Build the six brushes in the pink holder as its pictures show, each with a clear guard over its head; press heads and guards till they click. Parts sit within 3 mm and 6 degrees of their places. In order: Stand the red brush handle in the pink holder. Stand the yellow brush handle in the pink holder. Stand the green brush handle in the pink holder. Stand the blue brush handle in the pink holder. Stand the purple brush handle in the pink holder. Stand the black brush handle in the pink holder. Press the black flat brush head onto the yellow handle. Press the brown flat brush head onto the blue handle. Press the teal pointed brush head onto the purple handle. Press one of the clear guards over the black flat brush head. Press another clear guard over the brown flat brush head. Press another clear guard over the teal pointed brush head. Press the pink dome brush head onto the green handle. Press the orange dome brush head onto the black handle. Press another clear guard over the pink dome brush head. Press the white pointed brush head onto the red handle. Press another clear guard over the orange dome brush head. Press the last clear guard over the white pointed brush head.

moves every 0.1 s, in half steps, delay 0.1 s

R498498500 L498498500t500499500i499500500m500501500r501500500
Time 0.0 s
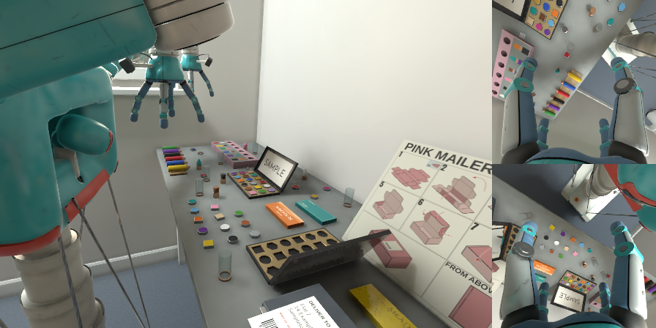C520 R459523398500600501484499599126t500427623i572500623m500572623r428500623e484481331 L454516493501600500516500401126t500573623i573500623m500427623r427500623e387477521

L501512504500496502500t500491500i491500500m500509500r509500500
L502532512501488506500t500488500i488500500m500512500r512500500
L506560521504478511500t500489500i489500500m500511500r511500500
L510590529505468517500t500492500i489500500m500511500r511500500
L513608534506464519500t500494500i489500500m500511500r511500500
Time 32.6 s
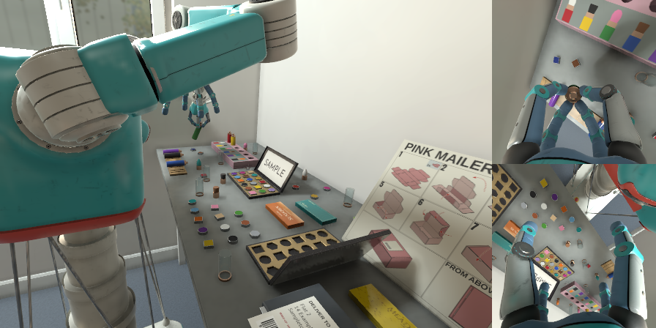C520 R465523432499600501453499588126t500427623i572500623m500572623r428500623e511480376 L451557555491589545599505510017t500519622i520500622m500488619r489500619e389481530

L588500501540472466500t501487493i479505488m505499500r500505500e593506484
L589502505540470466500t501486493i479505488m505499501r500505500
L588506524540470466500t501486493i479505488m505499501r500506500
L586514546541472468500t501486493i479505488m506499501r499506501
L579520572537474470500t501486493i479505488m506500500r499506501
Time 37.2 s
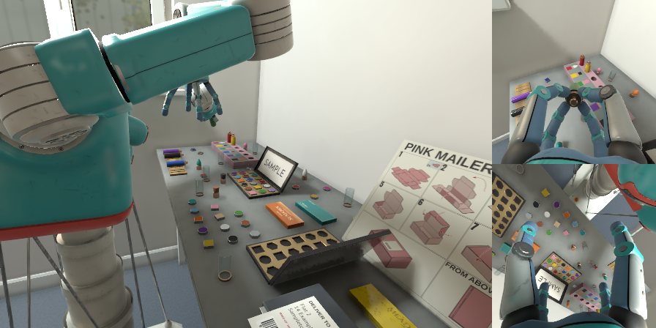C520 R468523425500600501464499593126t500427623i572500623m500572623r428500623e508480366 L468541529507543590573436525021t500516621i517500621m500482621r483500621e421476524

L500498498i488505494m505502499r504505498 B495494439
Li488505494m505502499r504505498 B495492433
L502498500i488505494m505502499r504505498 B494490426
R500498498 Li488505494m505502499r504505498 B493488421
Li488505494m505502499r504505499 B493486417
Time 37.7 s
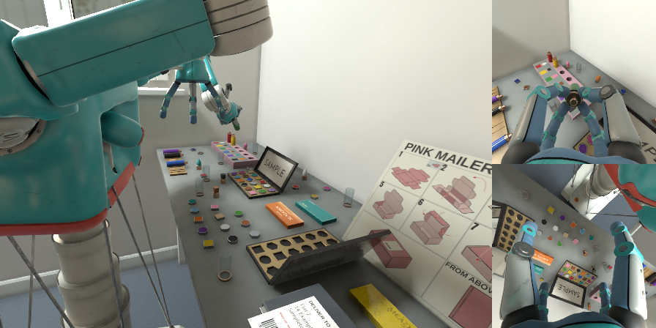C520 R470523412500600501485499599126t500427623i572500623m500572623r428500623e497480346 L494541513527543586577436508021t500516621i517500621m500482621r483500621e446476519

L500496498i488505494m505502499r504505499 B494484411
L502498498i488505494m505502499r504505498 B494482406
Li488505494m505502499r504505498 B495479403
Li488505494m505502499r504505498 B496477401
R502498498 Li488505494m505502499r504505498 B497474403
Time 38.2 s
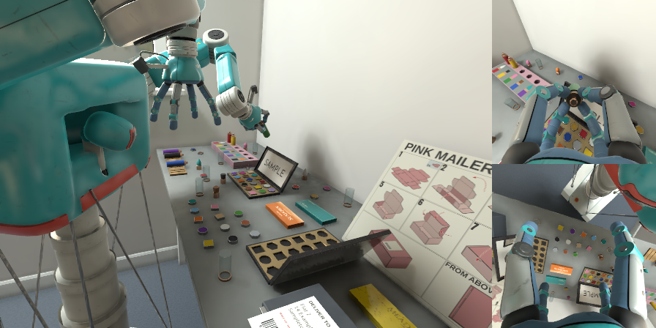C520 R469523394500600501514499599126t500427623i572500623m500572623r428500623e476480324 L521541484551543574576436485021t500516621i517500621m500482621r483500621e475476504

Li488505494m505502499r504505498 B496472407
Li488505494m505502499r504505498 B496470410
Li488505494m505502499r504505499 B496467412
Li488505494m505502499r504505499 B497464415
Li488505494m505502500r504505499 B497462422
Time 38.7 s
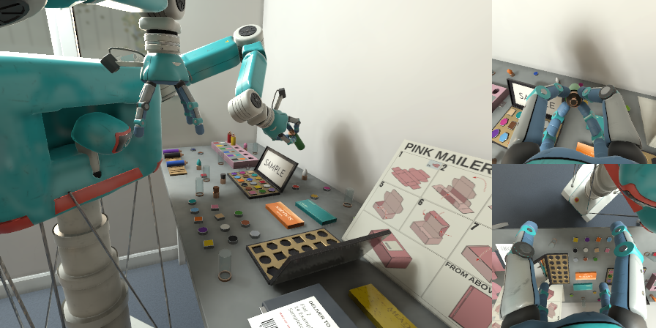C520 R465523375500600501544499590126t500427623i572500623m500572623r428500623e449480307 L541541445571543555567436463021t500516621i517500621m500482621r483500621e504476478

Li488505494m505502499r504505498 B497459433
Li488505494m505502499r504505498 B496457442
Li488505494m505502499r504505498 B496454445
Li488505494m505502499r504505498 B496453445
L498496498i488505494m505502499r504505498 B496451453
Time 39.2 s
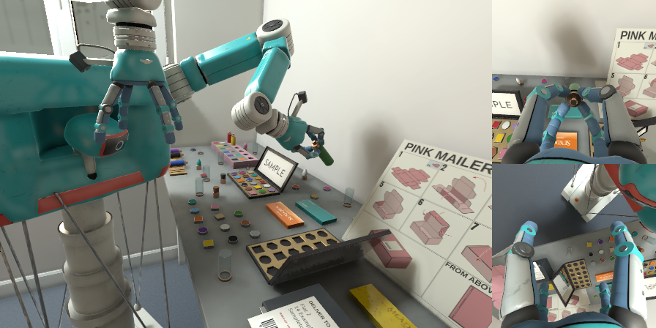C520 R458523362500600501564499577126t500427623i572500623m500572623r428500623e426480299 L550541411583543536556436448021t500516621i517500621m500482621r483500621e522476451

Li488505494m505502499r504505498 B497449467
Li488505494m505502499r504505498 B497447471
Li488505494m505502499r504505498 B497446483
Li488505494m505502499r504505498 B497444493
L500498508i488505494m505502499r504505499 B496444491
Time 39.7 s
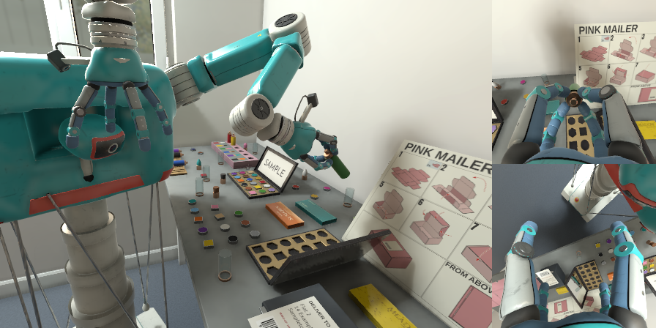C520 R455524355500600501572499569126t500427623i572500623m500572623r428500623e413480296 L551542394586543527550436441021t500516621i517500621m500482620r483500620e529476434

Li488505494m505502499r504505499 B494444495
Li488505494m505502500r504505499 B487444496
R499496506 Li488505494m505502499r504505498 B475446486
Li488505494m505502499r504505498 B464447484
Li488505494m505502499r504505498 B455448487
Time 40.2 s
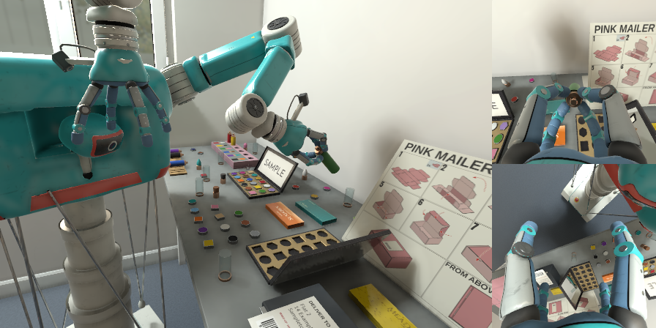C520 R452524362500600501570499572126t500427623i572500623m500572623r428500623e413480300 L546542404585543530552436443021t500516621i517500621m500482621r483500621e524476442

Li488505494m505502499r504505498 B447450490
Li488505494m505502499r504505498 B440451492
Li488505494m505502499r504505498 B435453493
Li488505494m505502499r504505498 B431454494
Li488505494m505502499r504505499 B429456495
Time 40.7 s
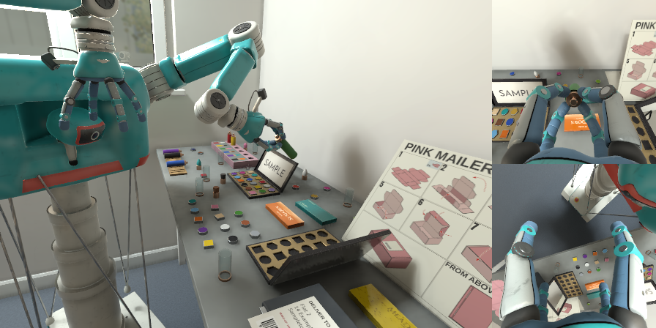C520 R431523384500600501566499575126t500427623i572500623m500572623r428500623e397480320 L524542431584543534555436446021t500516621i517500621m500482620r483500620e502476467

Li488505494m505502499r504505499 B430458494
Li488505494m505502500r504505499 B432460494
Li488505494m505502499r504505498 B437461493
Li488505494m505502499r504505498 B443463492
Li488505494m505502499r504505498 B452464490
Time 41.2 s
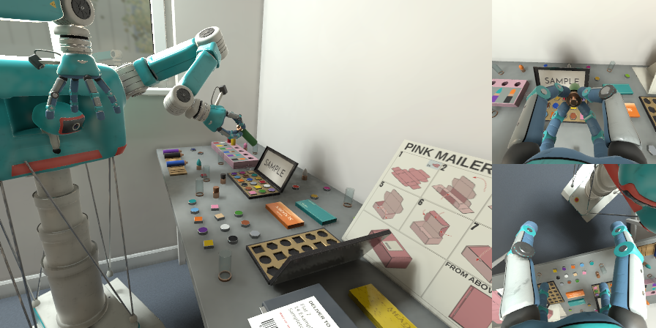C520 R406523409500600501562499579126t500427623i572500623m500572623r428500623e375480343 L496541461582543539558436449021t500516621i517500621m500482621r483500621e471476496

Li488505494m505502499r504505498 B461465488
Li488505494m505502499r504505498 B472466486
Li488505494m505502499r504505498 B483466483
Li488505494m505502499r504505498
Li488505494m505502499r504505498
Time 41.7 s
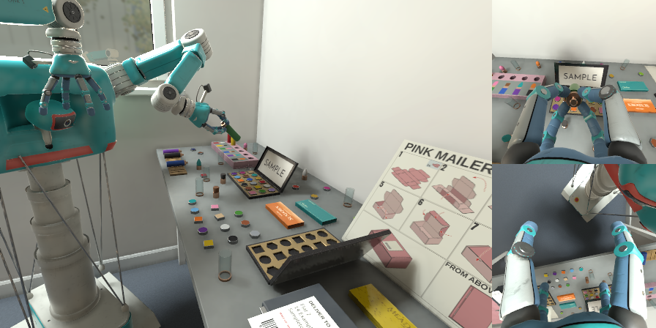C520 R395523419500600501560499580126t500427623i572500623m500572623r428500623e365480354 L484541473581543540559436450021t500516621i517500621m500482620r483500620e456476509

Li488505494m505502499r504505499
L500498502500498500500i488505494m505502499r504505499
L497494507i488505494m505502500r504505499
Li488505494m505502499r504505498
R500498500 Li488505494m505502499r504505498
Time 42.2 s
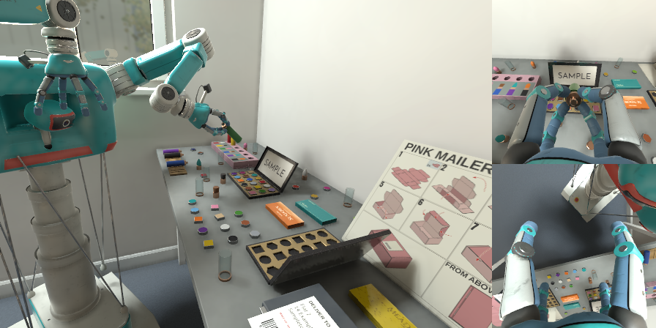C520 R394523417500600501563499578126t500427623i572500623m500572623r428500623e361480353 L485541468582543538558436449021t500516621i517500621m500482621r483500621e458476505

Li488505494m505502499r504505498
Li488505494m505502499r504505498
Li488505494m505502499r504505498
L501500514498496500500i488505494m505502499r504505498 B500500500
L503504536493490503500i488505494m505502499r504505498
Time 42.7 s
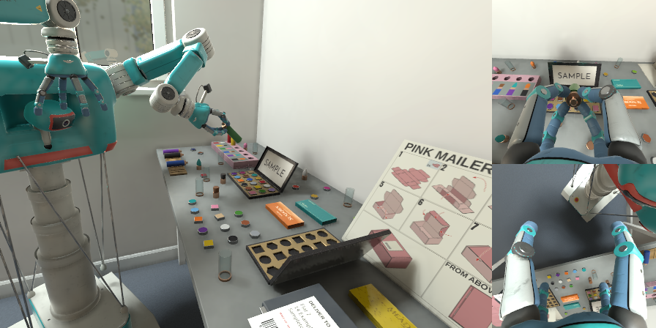C520 R395523417500600501563499578126t500427623i572500623m500572623r428500623e361480353 L485541468582543538558436449021t500516621i517500621m500482620r483500620e458476505

L505510568487482509500i488505494m505502500r504505499
L505512599484472511500i488505494m505502500r504505499
R494496503 L508516617480468512500i488505494m505502499r504505499
L512520624478466512500i488505494m505502499r504505498
L513520628478464512500i488505494m505502499r504505498
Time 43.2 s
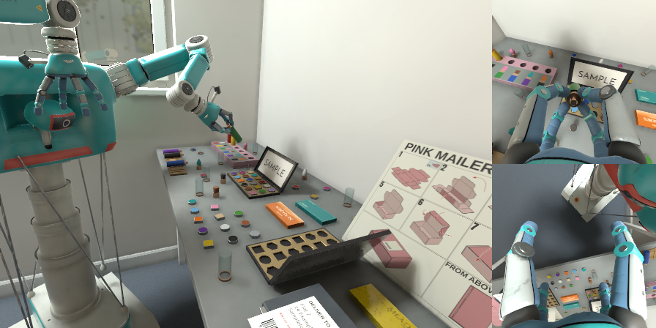C520 R395523417500600501563499578126t500427623i572500623m500572623r428500623e361480353 L488546492567557548573437473021t500516621i517500621m500482621r483500621e456479526

L509518629478462514500i488505494m505502499r504505498
L509518631476462515500i488505494m505502499r504505498
R498498502 L512518632478464512500i488505494m505502499r504505498
R500498502 L512520632478464512500i488505494m505502499r504505498
L511520628478464514500i488505494m505502499r504505498
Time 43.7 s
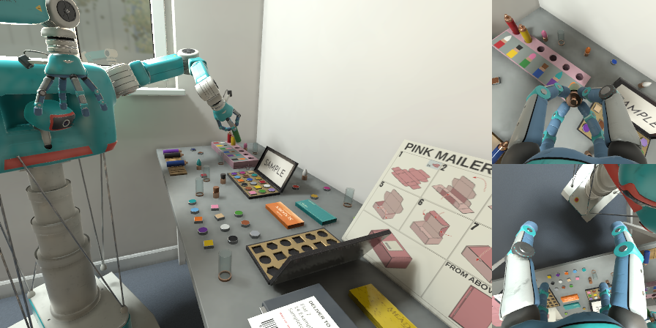C520 R395523417500600501563499578126t500427623i572500623m500572623r428500623e361480353 L491552527540575552583446514021t500516621i517500621m500482621r483500621e438487558

L511518628478464514500i488505494m505502499r504505499
L511518628478464512500i488505494m505502499r504505499e452522536
L511520628478464512500i488505494m505502499r504505499
L511522628478464514500i488505494m505502499r504505498
L510522616480468512500i488505494m505502499r504505498
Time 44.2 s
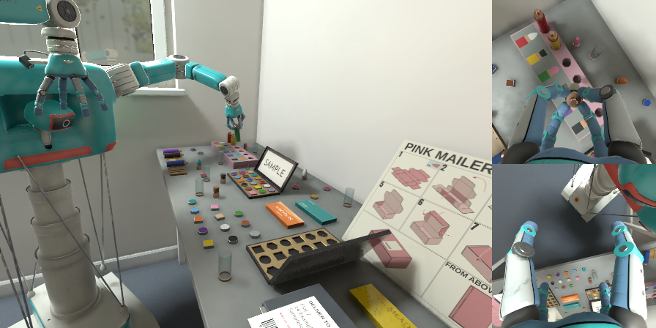C520 R395523417500600501563499578126t500427623i572500623m500572623r428500623e361480353 L494559562512589543578464552021t500516621i517500621m500482620r483500621e424493570

L509524596483474509500t501490495i487505494m505503499r505505498
L505526568489482506500t501489494i485505493m505506498r508505497e523484483
L503526536496490503500t501490495i487505494m505503499r505505498
L500520512i488505494m505502499r504505498
L500508502i488505494m505501499r504505498
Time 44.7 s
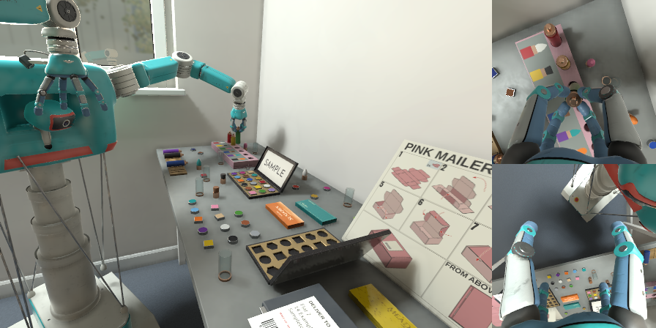C520 R395523417500600501563499578126t500427623i572500623m500572623r428500623e361480353 L496567581499594534569476569020t500516621i517500621m500483621r483500621e427491567

L498502500500500500500i488505494m505502499r504505498
Lt501491495i488505494m505502499r504505498
L500498500t501491495i488505494m505502499r504505498
Lt501491495i488505494m505502499r504505498
Lt501491495i488505494m505502499r504505498
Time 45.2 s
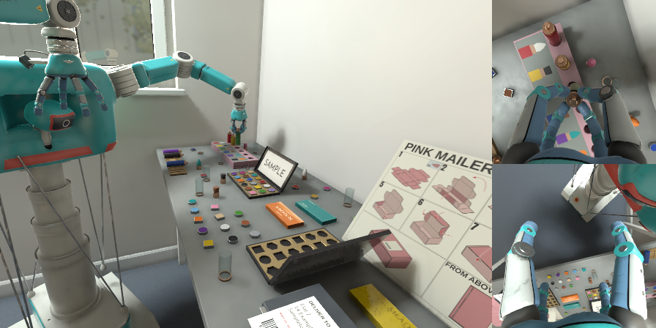C520 R395523417500600501563499578126t500427623i572500623m500572623r428500623e361480353 L496568581499594534569476569021t500516621i517500621m500482620r483500621e428491567

Lt501491495i488505494m505502499r504505498
Lt501491495i488505494m505502499r504505498
L496502501498500502500t501491495i488505494m505502499r504505498
L494512503495500505500t501491495i488505494m505502499r504505498
L496520503t501491495i488505494m505502499r504505499
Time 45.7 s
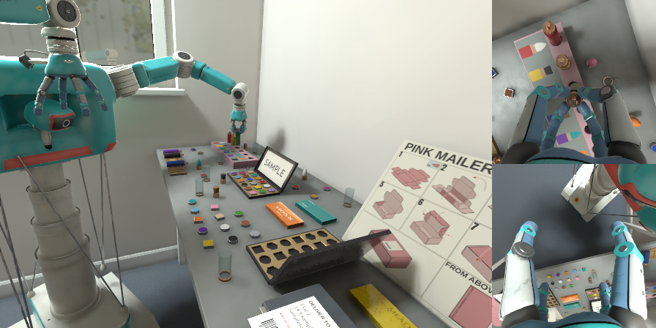C520 R395523417500600501563499578126t500427623i572500623m500572623r428500623e361480353 L495569581498594533569478569021t500516621i517500621m500482620r483500620e429491567

L498522502t501491495i488505494m505502499r504505499
L498524500498500500500i488505494m505502500r504505499
L498524500t501491495i488505494m505502499r504505498
L498522500t501491495i488505494m505502499r504505498
L498520500t501491495i488505494m505502499r504505498
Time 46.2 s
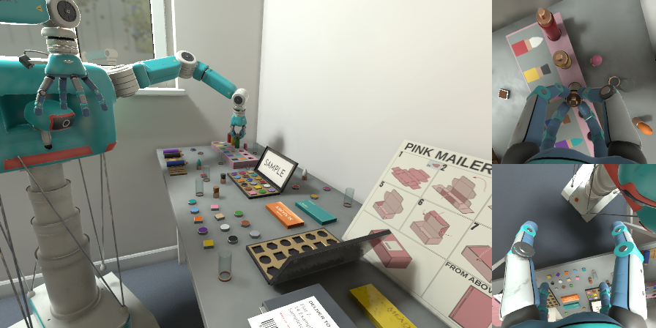C520 R395523417500600501563499578126t500427623i572500623m500572623r428500623e361480353 L495576581496595531569480569021t500516621i517500621m500482621r483500621e432491564

L498514502t501491495i488505494m505502499r504505498
Li488505494m505502499r504505498
L500498500i488505494m505502499r504505498
Li488505494m505502500r504505499
Li488505494m505502500r504505499
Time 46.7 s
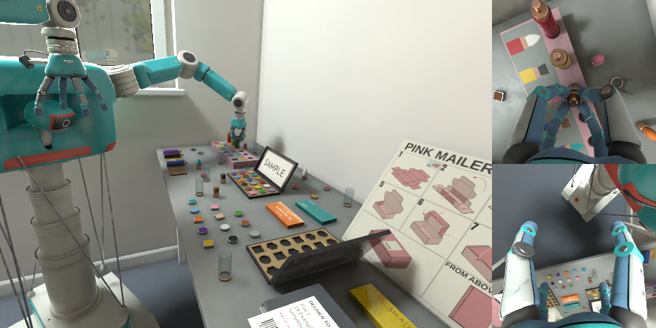C520 R395523417500600501563499578126t500427623i572500623m500572623r428500623e361480353 L495578581496595531569480569020t500516621i517500621m500482620r483500621e434491563

Li488505494m505502499r504505498
Li488505494m505502499r504505498
Li488505494m505502499r504505498
Li488505494m505502499r504505498
Li488505494m505502499r504505498
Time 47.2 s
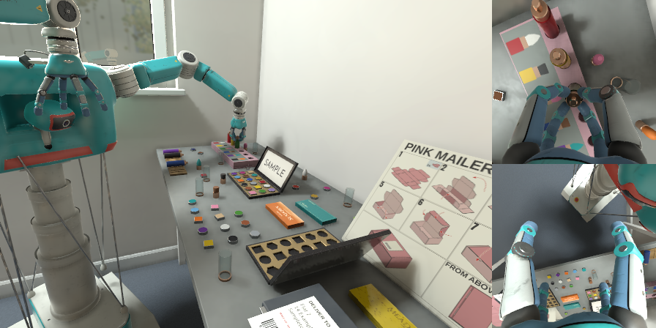C520 R395523417500600501563499578126t500427623i572500623m500572623r428500623e361480353 L495578581496595531569480569020t500516621i517500621m500482621r483500621e434491563

L498498500t501491496i488505494m505502499r504505498
L498500500t501491496i488505494m505502499r504505499
Li488505494m505502499r504505498
Lt501491495i488505494m505502499r504505498
Lt501491495i488505494m505502499r504505498
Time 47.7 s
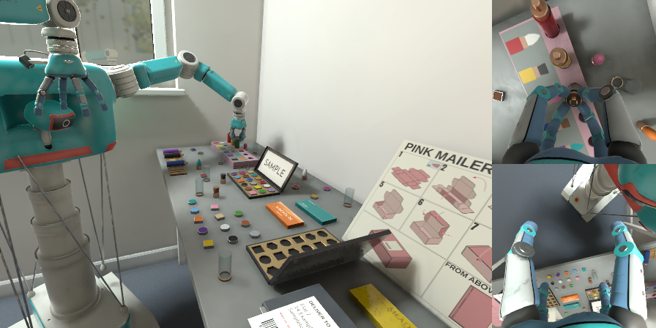C520 R395523417500600501563499578126t500427623i572500623m500572623r428500623e361480353 L495579581496595531569480569021t500516621i517500621m500482621r483500621e434491563

L498498500t501491495i488505494m505502499r504505498
Lt500493497i491503496m503502500r503503499
Lt500498499i497501499m501501500r501501500
Lt500501500i501500500m500499500r499500500
L500500500t500502500i502500500m500498500r498500500
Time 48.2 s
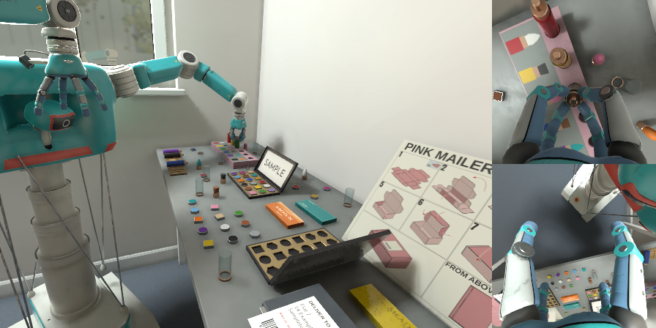C520 R395523417500600501563499578126t500427623i572500623m500572623r428500623e361480353 L495579581496595531569480569021t500517621i518500621m500482621r482500621e434491563

Lt500503500i503500500m500496500r496500500
L498498502t500504500i504500500m500495500r495500500
L498496502t500511501i510500501m500490501r490500501
Lt500510501i510500501m500491502r491500502
Lt500508501i508500501m500493502r492500502
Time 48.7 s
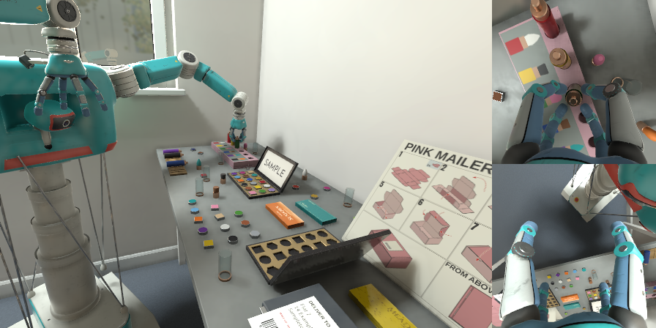C520 R395523417500600501563499578126t500427623i572500623m500572623r428500623e361480353 L495579581496595531569480569037t500525622i525500622m500475621r475500621e434491563

Lt500504501i505500501m500496501
L500496500m500497501
Lr498500500
L498490500
L498472500e487492505
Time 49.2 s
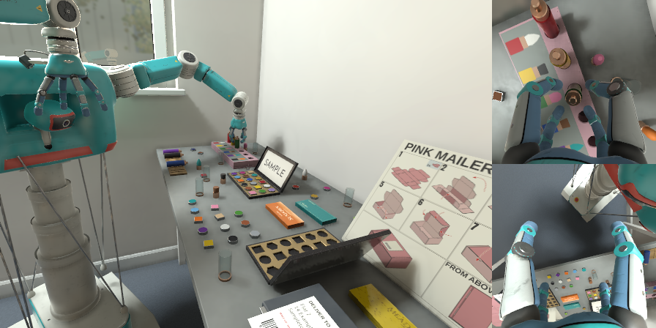C520 R395523417500600501563499578126t500427623i572500623m500572623r428500623e361480353 L495579581496595531569480569049t500531623i531500623m500469623r469500623e434491563

L496452499500502500500
L476444490496510503500
L452446475491520506500
L419468459483534509500
L396492445480544512500
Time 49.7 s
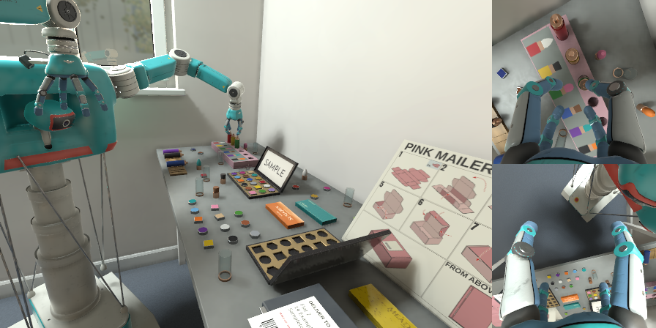C520 R395523417500600501563499578126t500427623i572500623m500572623r428500623e361480353 L488567577497596527577485562049t500531623i531500623m500469623r468500623e424488569

L388502438478550512500
L389504432476550515500e411500525
L395508423474550515500e428502516
L404510415474552515500e448492506
L415512407474552515500e473486499
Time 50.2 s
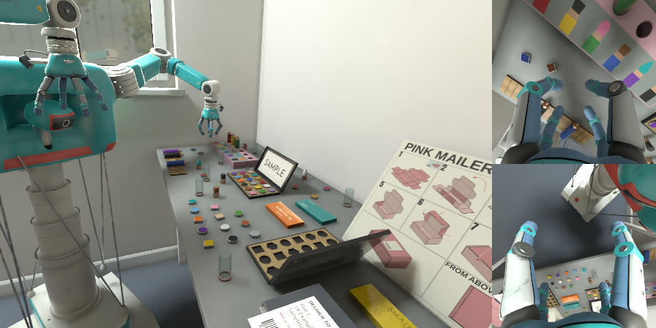C520 R395523417500600501563499578126t500427623i572500623m500572623r428500623e361480353 L458569558494599509598504521049t500531623i531500623m500468623r468500623e400487577

L423514399476550515500e498478492
L431516395476548515500
L437518394476546515500
L448518408480540512500
L459518426485534509500
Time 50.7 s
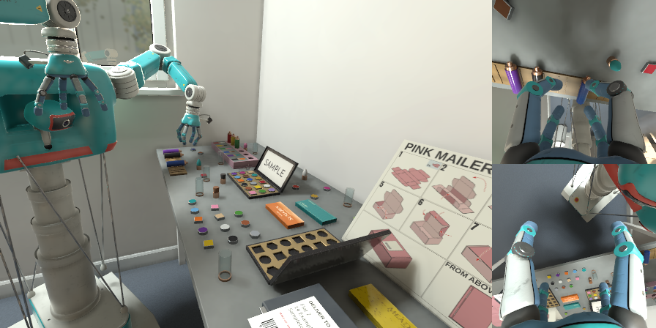C520 R395523417500600501563499578126t500427623i572500623m500572623r428500623e361480353 L438573530481598493595517473049t500531623i531500623m500468623r468500623e400483575

L474522452489522506500e540512494
L488524478494508503500
L497514494498502500500
L498504500
hold
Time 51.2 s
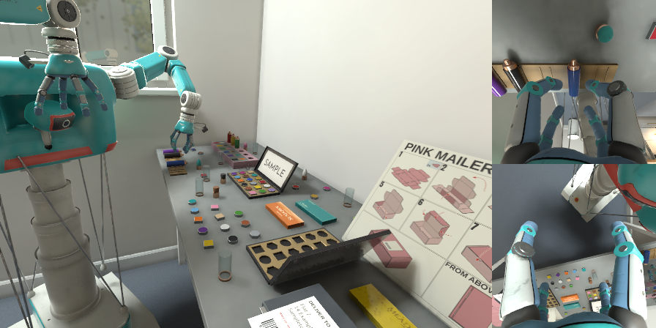C520 R395523417500600501563499578126t500427623i572500623m500572623r428500623e361480353 L433578521476597491589518459049t500531623i531500623m500468623r468500623e409485574

hold
hold
hold
hold
L500496500
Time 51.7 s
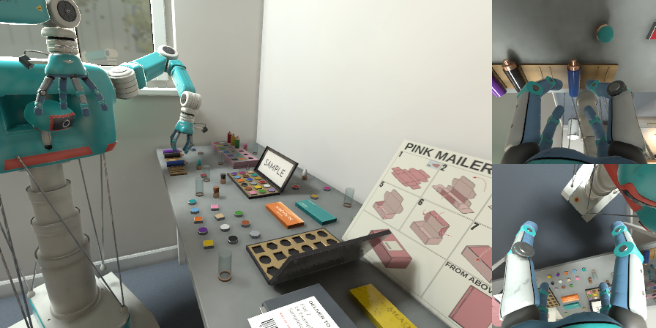C520 R395523417500600501563499578126t500427623i572500623m500572623r428500623e361480353 L433579521476597491590518459049t500531623i531500623m500468623r468500623e409485574

hold
hold
L500498502
hold
L500502500
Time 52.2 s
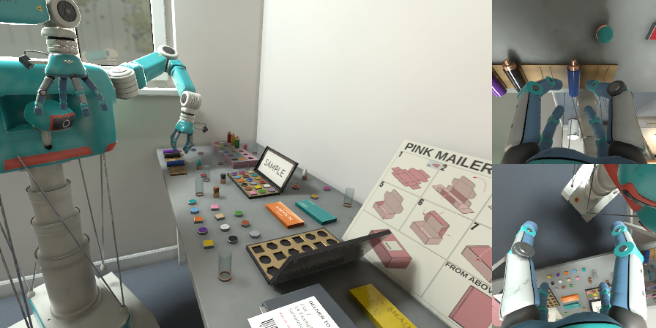C520 R395523417500600501563499578126t500427623i572500623m500572623r428500623e361480353 L434578522476597491590518459049t500531623i531500623m500468623r468500623e409485574

L498518500
L498538500
L498552500
L496556501
L496544501
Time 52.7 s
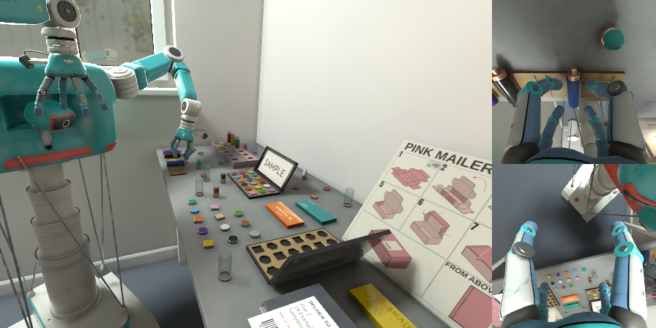C520 R395523417500600501563499578126t500427623i572500623m500572623r428500623e361480353 L433588521476597491590518459049t500531623i531500623m500468623r468500623e415486572

L498530500
L500514500
hold
L500498502
hold
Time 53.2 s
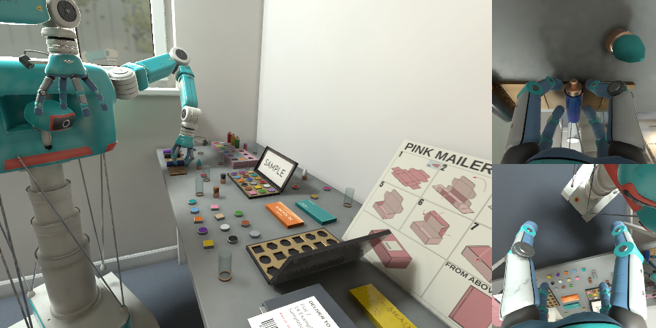C520 R395523417500600501563499578126t500427623i572500623m500572623r428500623e361480353 L433594521476597491590518459049t500531623i531500623m500468623r468500623e422487569

hold
hold
L498500500t500495500i495500500m500506500r504500500
hold
Lt500495500i495500500m500506500r504500500
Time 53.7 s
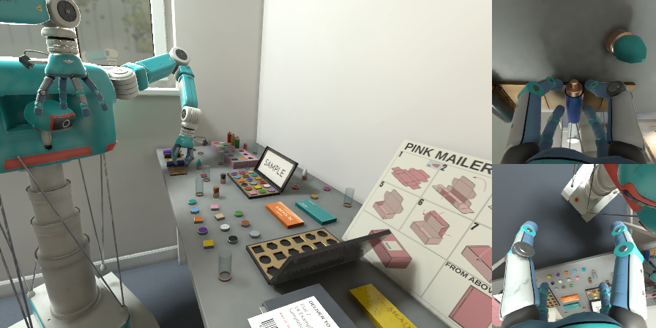C520 R395523417500600501563499578126t500427623i572500623m500572623r428500623e361480353 L433594522476597491590518459045t500529623i529500623m500471624r470500623e422487569

Lt500495500i495500500m500506500r504500500
L500500500t500495500i495500500m500506500r504500500
Lt500497500i495500500m500506500r504500500
Li498500499m500503499r501500500
Lt500494497i490500496m500511495r509500497
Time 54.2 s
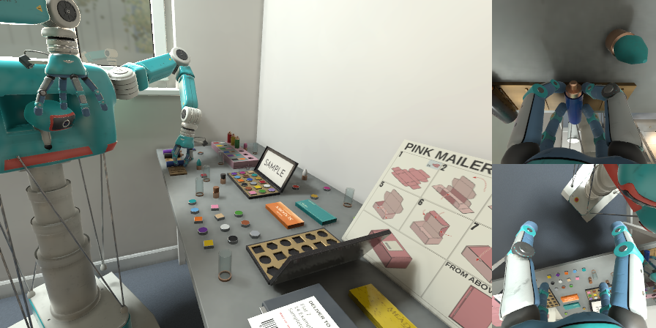C520 R395523417500600501563499578126t500427623i572500623m500572623r428500623e361480353 L433594522476597491590518459035t500524624i525500624m500476624r474500623e423488569

Lt500488495i483500492m500519491r517500493
Lt500484492i478500489m500523488r522500490
Lt500485493i480500490m500522489r520500491
Lt500490496i487500495m500515494r514500495
hold
